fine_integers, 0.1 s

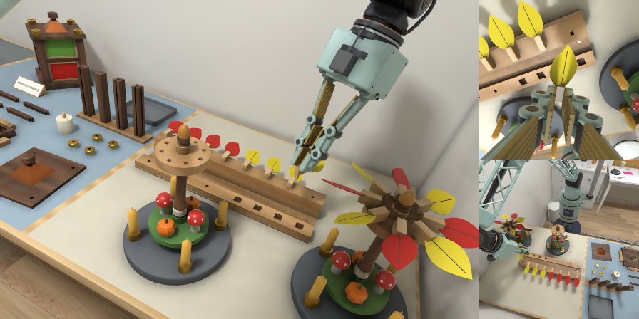R 843 -185 172, -32 17 -93, -49 -87 1, 11. Camera 303 -232 512, 77 26 -58, 42 -90 15
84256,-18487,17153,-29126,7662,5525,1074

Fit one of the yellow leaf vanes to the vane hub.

80546,-16008,19890,-26835,12036,5172,0
